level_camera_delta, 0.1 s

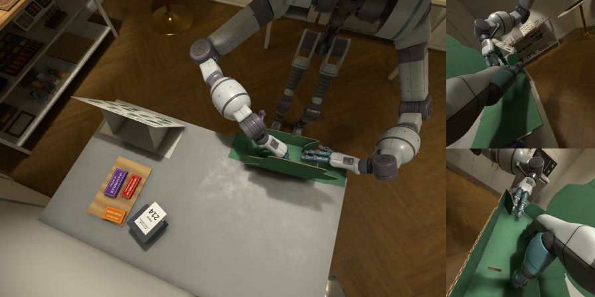R 193 1022 374, 0 100 -3, 87 -2 -49, 105, tips 16 -5 153, 29 118 156, 5 123 154. L 445 1073 339, -27 96 7, 92 28 -29, 35, tips 74 -128 92, 37 -177 119, 6 -190 126. Base. Camera 1893, -4 93 38, 100 5 0

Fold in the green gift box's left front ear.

R500509502501501498497t506503502i500501500m501497501 L500501500500500500499t499500500i500500500m500500500 B500500500
